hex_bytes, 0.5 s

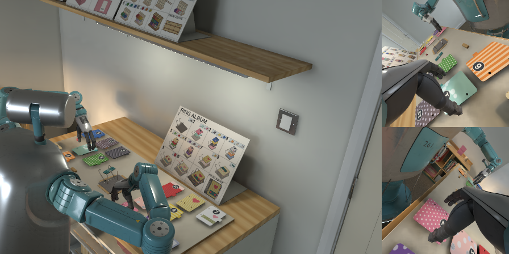R -188 954 1216, -1 100 0, -73 -1 69, 88, tips 15 -5 124, 21 98 125, 4 99 125. L -438 955 1665, 1 100 -1, -70 1 72, 88, tips 15 5 124, 21 -98 126, 4 -98 125. Base. Camera 1005, 3 44 90, 100 -8 0

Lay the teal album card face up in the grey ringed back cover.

8018018058008008001568008008008008008008008008008088048DE7E47E47E7138800800800800800800800800800800800800
